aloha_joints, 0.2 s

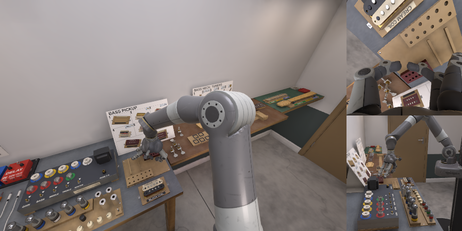R joints 2 31 36 105 -39 60 -43, 531 239 69, 1 0 -100, 31 95 0, 12, tips 0 -19 158, 30 120 161, 0 16 160, -30 121 160. Torso joints 744. Base. Camera 28 152 745, 81 -4 -58, -5 -100 0
[0.032, 0.533, 0.634, 1.839, -0.683, 1.043, -0.745, 0.08, 0.000, -0.019, 0.158, 0.030, 0.120, 0.161, 0.000, 0.016, 0.160, -0.030, 0.121, 0.160, 0.744, 0.000, 0.000, 0.000]

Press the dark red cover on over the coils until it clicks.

[0.053, 0.612, 0.680, 1.728, -0.765, 1.122, -1.113, 0.08, 0.000, -0.019, 0.158, 0.030, 0.124, 0.158, 0.000, 0.016, 0.160, -0.030, 0.125, 0.156, 0.744, 0.000, 0.000, 0.000]
